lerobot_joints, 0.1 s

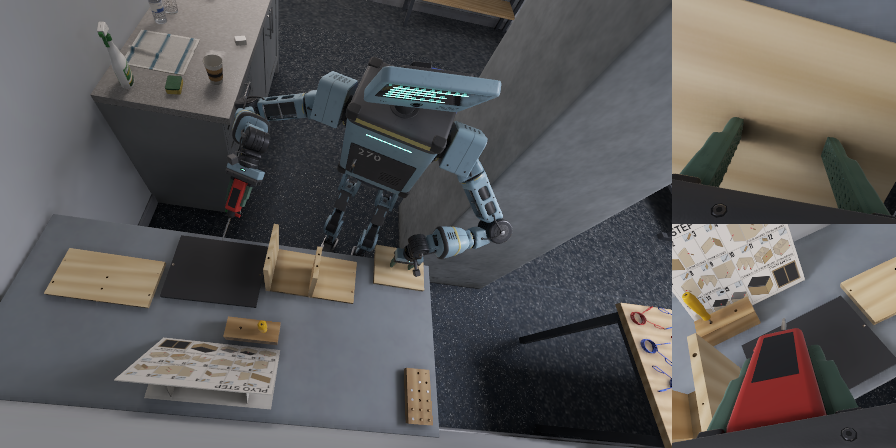R joints 37 67 -7 126 52 -77 37, 493 -399 1122, 76 0 -65, 0 -100 0, 42. L joints 43 55 -65 121 48 -82 77, 309 256 790, 1 0 -100, 27 -96 0, 70. Torso joints 492. Base. Camera 967 -12 2058, -50 -5 -87, -35 92 15
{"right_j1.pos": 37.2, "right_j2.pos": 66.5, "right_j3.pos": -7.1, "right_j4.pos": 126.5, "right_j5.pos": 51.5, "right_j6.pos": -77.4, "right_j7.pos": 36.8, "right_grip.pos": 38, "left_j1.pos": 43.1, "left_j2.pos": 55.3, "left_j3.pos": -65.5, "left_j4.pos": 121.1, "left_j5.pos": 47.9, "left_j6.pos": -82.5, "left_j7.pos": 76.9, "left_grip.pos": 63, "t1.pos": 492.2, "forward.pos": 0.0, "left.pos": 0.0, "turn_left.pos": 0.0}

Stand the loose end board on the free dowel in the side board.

{"right_j1.pos": 38.4, "right_j2.pos": 66.2, "right_j3.pos": -7.7, "right_j4.pos": 126.4, "right_j5.pos": 51.4, "right_j6.pos": -78.0, "right_j7.pos": 36.8, "right_grip.pos": 29, "left_j1.pos": 41.6, "left_j2.pos": 55.4, "left_j3.pos": -66.4, "left_j4.pos": 119.9, "left_j5.pos": 46.4, "left_j6.pos": -80.8, "left_j7.pos": 76.8, "left_grip.pos": 64, "t1.pos": 491.2, "forward.pos": 0.0, "left.pos": 0.0, "turn_left.pos": 0.0}
